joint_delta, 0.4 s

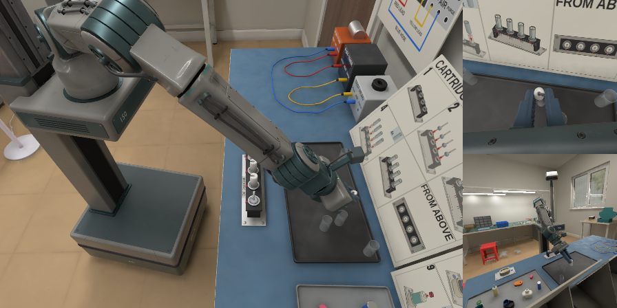R joints 37 67 26 72 38 21 88, 782 -171 80, 63 31 -71, 44 -90 0, 13. Torso joints 534. Base. Camera 617 -579 652, -18 63 -76, 97 22 -4

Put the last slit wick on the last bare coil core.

R639444699791574042597487 B500500500
